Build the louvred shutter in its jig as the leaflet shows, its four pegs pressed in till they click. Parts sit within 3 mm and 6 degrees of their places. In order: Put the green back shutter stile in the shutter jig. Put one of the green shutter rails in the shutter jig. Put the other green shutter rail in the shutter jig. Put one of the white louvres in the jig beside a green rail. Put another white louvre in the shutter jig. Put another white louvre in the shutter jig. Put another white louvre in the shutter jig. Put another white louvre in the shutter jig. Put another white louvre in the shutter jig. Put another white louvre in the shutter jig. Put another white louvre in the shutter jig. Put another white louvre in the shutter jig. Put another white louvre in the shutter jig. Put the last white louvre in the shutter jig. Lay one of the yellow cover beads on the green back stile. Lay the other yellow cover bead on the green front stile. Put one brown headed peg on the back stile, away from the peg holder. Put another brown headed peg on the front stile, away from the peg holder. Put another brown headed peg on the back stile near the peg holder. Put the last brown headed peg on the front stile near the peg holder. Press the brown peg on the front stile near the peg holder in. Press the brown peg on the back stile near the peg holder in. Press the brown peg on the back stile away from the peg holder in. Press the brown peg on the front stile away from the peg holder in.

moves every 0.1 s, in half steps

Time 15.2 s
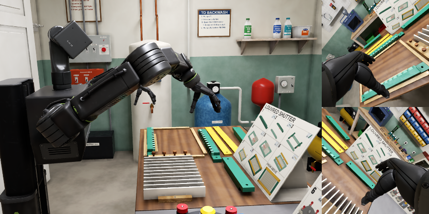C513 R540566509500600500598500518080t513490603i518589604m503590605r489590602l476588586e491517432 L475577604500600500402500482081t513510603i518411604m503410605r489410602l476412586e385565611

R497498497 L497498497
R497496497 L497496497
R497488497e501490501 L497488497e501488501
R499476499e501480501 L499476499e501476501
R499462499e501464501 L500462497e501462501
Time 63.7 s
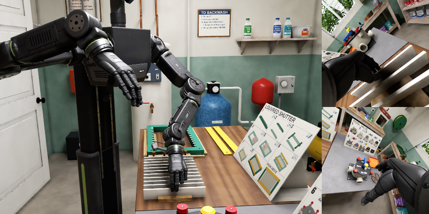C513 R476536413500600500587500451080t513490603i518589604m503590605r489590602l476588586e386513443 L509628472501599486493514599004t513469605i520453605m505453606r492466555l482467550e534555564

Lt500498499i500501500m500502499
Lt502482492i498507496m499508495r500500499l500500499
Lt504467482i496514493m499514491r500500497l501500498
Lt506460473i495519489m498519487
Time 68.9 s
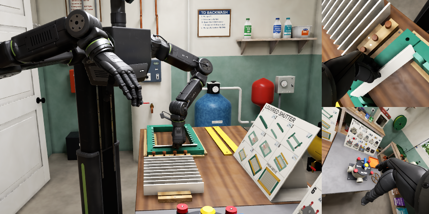C513 R476536413500600500587500451080t513490603i518589604m503590605r489590602l476588586e386513443 L514626576496578562496438578000t513466604i520454605m505454605r491464547l482465543e551536619

hold
hold
Lt502480491i497510496m499511494
Lt499500500i500501500m500501500
Lt500501500i500499500m500499500
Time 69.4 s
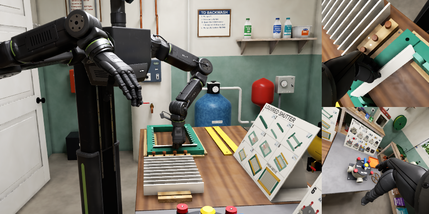C513 R476536413500600500587500451080t513490603i518589604m503590605r489590602l476588586e386513443 L514626576496578562496438578001t513468604i520454605m506454605r491464547l482465543e551536619

Lt500501500i501498500m499498500
Lt500501499m500498499
Li500497500m500497500
Lt500505500i500495500m500493500r500500502l500500502
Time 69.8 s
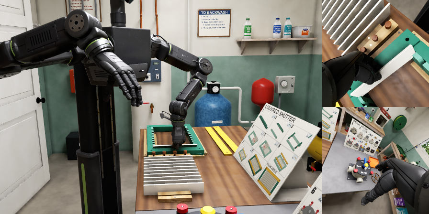C513 R476536413500600500587500451080t513490603i518589604m503590605r489590602l476588586e386513443 L514626576496578562496438578006t513470604i520451605m506453605r491464547l482465543e551536619

Lt500506500m500492500r500501503l500501503
Lt500504501m500491501r500502506l500502505
Li500498500m500491502
Lm500491502r500500503l500500502
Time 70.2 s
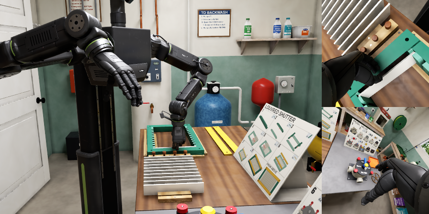C513 R476536413500600500587500451080t513490603i518589604m503590605r489590602l476588586e386513443 L514626576496578562496438578014t513475605i520448605m505450603r491466553l481467548e551535619

L501500504m500490503r500500502l501500501
L501490504r500500502l501500501
L500476503m500490504l501501502
L499460487497500500500m500491503l500500501
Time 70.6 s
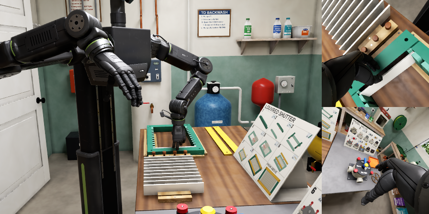C513 R476536413500600500587500451080t513490603i518589604m503590605r489590602l476588586e386513443 L514625577496578562496438578018t513475605i520447605m505443606r492466555l482467549e551535620

L498444460490500498500m500499501r500500501l500500501
L496446426482500498500m500505499
L492464397473500498500m500507499
L491484375468500498500m500505499e511520437
